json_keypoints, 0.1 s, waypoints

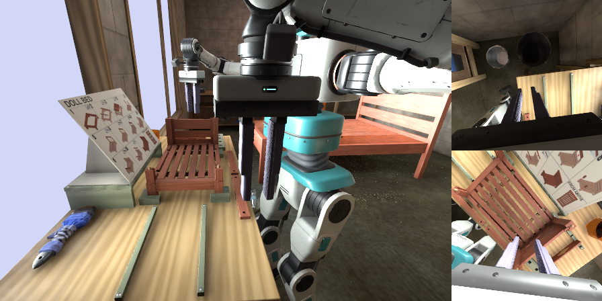R 373 -320 257, 0 1 -100, 41 -91 -1, 42. L 419 379 254, 0 0 -100, 97 -25 0, 24. Base. Camera 561 625 425, -32 -88 -36, -94 34 1
{"right": {"points": [373.5, -320.8, 377.1, 360.6, -291.8, 257.2, 386.1, -348.6, 256.9]}, "left": {"points": [419.3, 379.9, 373.5, 440.3, 373.9, 253.5, 397.9, 385.0, 253.5]}, "base": [0.0, 0.0, 0.000]}

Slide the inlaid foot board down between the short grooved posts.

{"right": {"points": [376.0, -353.7, 379.1, 365.5, -324.6, 259.1, 385.6, -383.5, 259.2]}, "left": {"points": [419.5, 379.1, 373.6, 440.2, 373.6, 253.5, 398.0, 385.4, 253.7]}, "base": [0.1, 0.1, 0.000]}
